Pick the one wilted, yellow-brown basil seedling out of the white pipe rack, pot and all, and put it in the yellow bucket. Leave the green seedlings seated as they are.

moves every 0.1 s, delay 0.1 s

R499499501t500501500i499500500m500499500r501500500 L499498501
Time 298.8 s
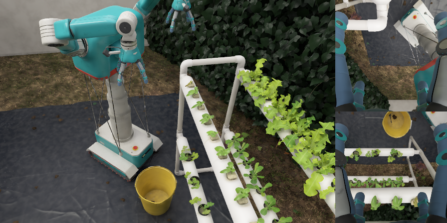C542 R464640464500600500557499582126t500427623i572500623m500572623r428500623e394600473 L517617538500600500444500417126t500573623i573500623m500427623r427500623e490592599

R503499503t500509500i491500500m500491500r509500500 L501498508
R508500506t500512500i488500500m500488500r512500500 L502498519
R515502511500500499500t500511500i489500500m500489500r511500500 L505497533
R520503515t500508499i490500499m500490499r510500499 L506498544
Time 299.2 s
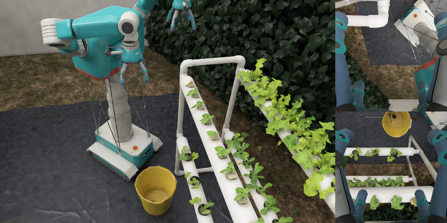C542 R468641466501600501557499582109t500438623i561500624m500561624r439500624e397600474 L518617546500600501444500417126t500573623i573500623m500427623r427500623e493584610

R524505517499500498500t500506500i490500500m500490500r510500500 L507498550
R528506520t500505500i489500500m500489500r511500500 L508498552e513484557
R530506521t500506500i488500500m500488500r512500500 L508498554e517492557
R531506521500500498500t500507500i489500500m500489500r511500500 L509498554500500499500e516498556
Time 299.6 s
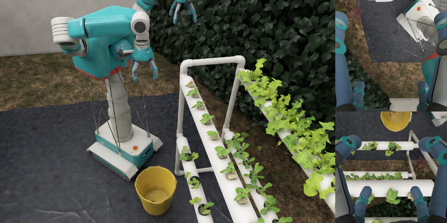C542 R482644475502600500557499582088t500447623i548500623m500548623r452500623e407600477 L522617571500600500444500417126t500573623i573500623m500427623r427500623e498577635

R531506521t500508500i489500500m500489500r511500500 L508498550
R530506521499500498500t500508500i489500500m500489500r511500500 L506498544e511505542
R530506520499500498500t500508500i495500500m500495500r505500500 L505498534e511507532
R531507520t500508500i495500500m500495500r505500500 L504499525
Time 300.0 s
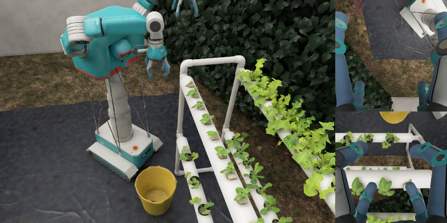C542 R494646483505600499557498582069t500455623i538500623m500538623r462500623e419601483 L524617587500600500444500417126t500573623i573500623m500427623r427500623e503579654

R531507520500499498500t500507500i499500500m500499500r501500500 L502499514
R530506520t500508498i484500496m500484496r516500496
R530506520499500498500t500503500i498500500m500498500r502500500
R531508521t500508499i489500498m500489498r511500498
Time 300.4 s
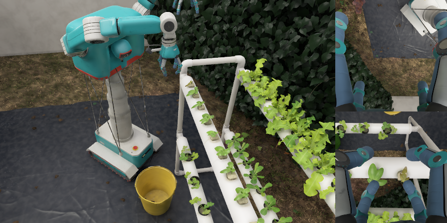C542 R508650491507600499557497582052t500464622i529500622m500529622r471500622e432605491 L525617590500600500444500417126t500573623i573500623m500427623r427500623e504579657

R529510520t500502501i505500501m500505501r495500501
R526513518500500499500
R521515514
R516515511500500499500
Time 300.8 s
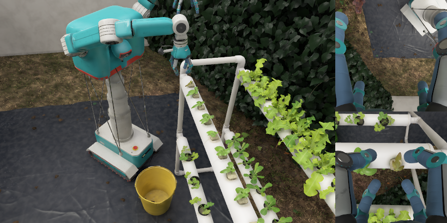C542 R519656499508600498557497582054t500466623i533500623m500533623r467500623e443611500 L525617590500600500444500417126t500573623i573500623m500427623r427500623e504579657

R512512509
R508508506500500499500
R504504503
hold
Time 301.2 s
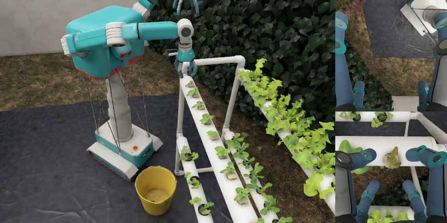C542 R523661501509600498557496582055t500466623i534500623m500534623r466500623e447615503 L525617590500600500444500417126t500573623i573500623m500427623r427500623e504579657

hold
hold
hold
L499498501
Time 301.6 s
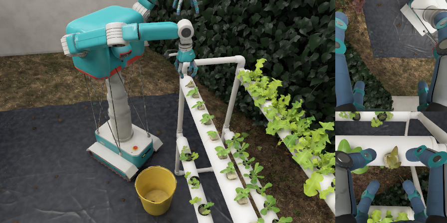C542 R523661501509600498557496582055t500466623i534500623m500534623r466500623e447615503 L525617590500600500444500417126t500573623i573500623m500427623r427500623e504579657

R498497501 L498497501
R498496501
hold
hold
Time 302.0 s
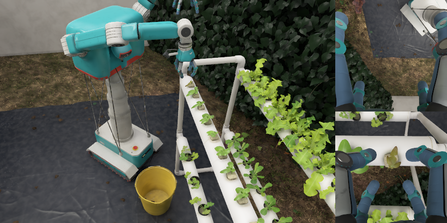C542 R523660501509600498557496582055t500466623i534500623m500534623r466500623e446614503 L525616590500600500444500417126t500573623i573500623m500427623r427500623e504579657

hold
R503504501t500502500i498500500m500498500r502500500
R508510502499500499500t500506499i492500499m500493499r508500499
R512516502t500502500i498500500m500498500r502500500
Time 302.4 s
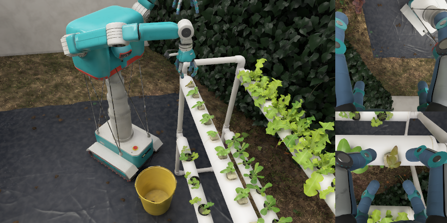C542 R525662502509600498557497582051t500468623i532500623m500532623r468500623e448616505 L525616590500600500444500417126t500573623i573500623m500427623r427500623e504579657

R514519502499500499500t500505499i493500499m500493499r507500499
R513521502t500499501i502500501m500501501r498500501
R510521502500500498500
R506520502m500503501
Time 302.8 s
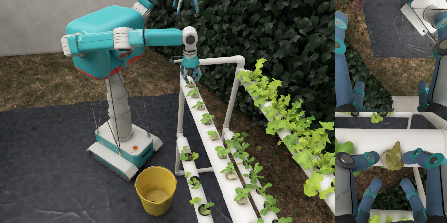C542 R531673502511599497557496582048t500469624i531500623m500530623r469500623e453624509 L525616590500600500444500417126t500573623i573500623m500427623r427500623e504579657

R502517500t500499500
R500511501
R499507501
hold
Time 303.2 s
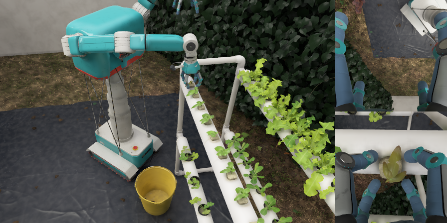C542 R531678503511599497557496582049t500468623i531500623m500531623r469500623e453626508 L525616590500600500444500417126t500573623i573500623m500427623r427500623e504579657

hold
hold
Rt500506500i495500500m500495500r506500500
hold
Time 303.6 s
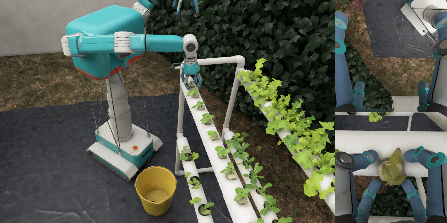C542 R531678503511599497557496582048t500469623i532500623m500531623r469500623e453626508 L525616590500600500444500417126t500573623i573500623m500427623r427500623e504579657

Rt500506500i494500500m500495500
R500499500t500506500i494500500m500494500r506500500
Rt500501500i493500500m500495500r501500500
Ri493500499m500499499
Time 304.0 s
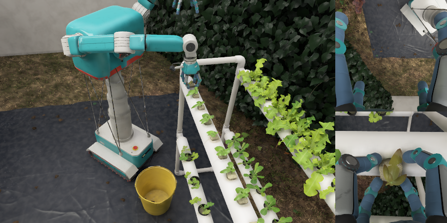C542 R531678502511599498557496582038t500474624i529500624m500526624r473500624e453626508 L525616590500600500444500417126t500573623i573500623m500427623r427500623e504579657

Rt500500499i492500499m500500499r500500499
Ri491500498 L500499501
Ri492500499
Ri492500499
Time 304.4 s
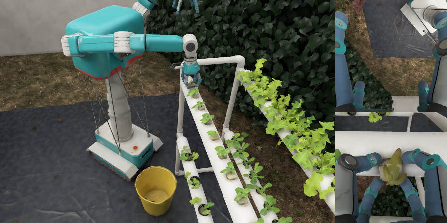C542 R531677503511599498557496582039t500474623i527500624m500526623r473500623e453626508 L525616590500600500444500417126t500573623i573500623m500427623r427500623e504579657

Ri492500499
Ri491500499
Ri490500498
hold
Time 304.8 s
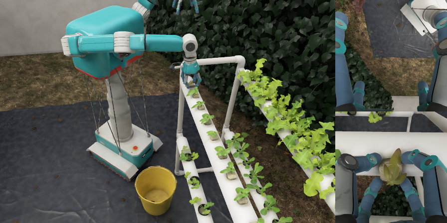C542 R531677503511599498557496582039t500474623i526500625m500526623r473500623e453626508 L525616590500600500444500417126t500573623i573500623m500427623r427500623e504579657

Ri489500498
hold
hold
Ri488500498
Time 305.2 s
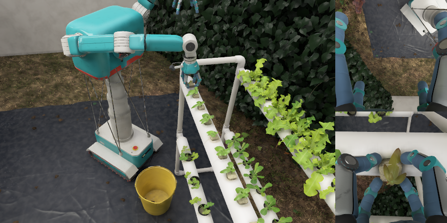C542 R531677503511599498557496582039t500474623i526500626m500526623r473500623e453626508 L524616590500600500444500417126t500573623i573500623m500427623r427500623e504579657

hold
Ri488500497
Rt500503499i489500496m500497499r504500499
Rt500506498i484500493m500492497r509500497
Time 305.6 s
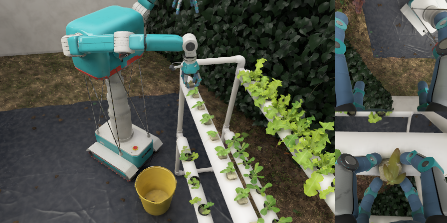C542 R530677503511599498557496582039t500474623i525500626m500526623r473500623e453626508 L524616590500600500444500417126t500573623i573500623m500427623r427500623e504579657

Rt500510496i479500490m500487495r514500495
Ri478500490m500487495
Rt500507498i486500494m500490497r510500497
Rr509500497
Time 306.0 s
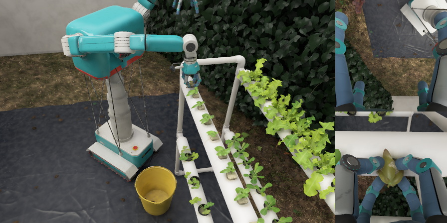C542 R531678503511599497557496582027t500479621i516500622m500520621r479500621e453626508 L525616590500600500444500417126t500573623i573500623m500427623r427500623e504579657

hold
Rt500505498m500492497
hold
R500498500
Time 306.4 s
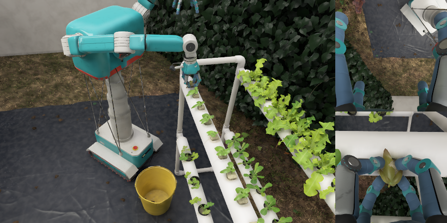C542 R531678502511599497557496582026t500480622i515500622m500520621r480500621e453626508 L525616590500600500444500417126t500573623i573500623m500427623r427500623e504579657

R500493500
R500486500
R500479501t500502500i492500497m500496499r504500499
R500473501t500502499i493500497
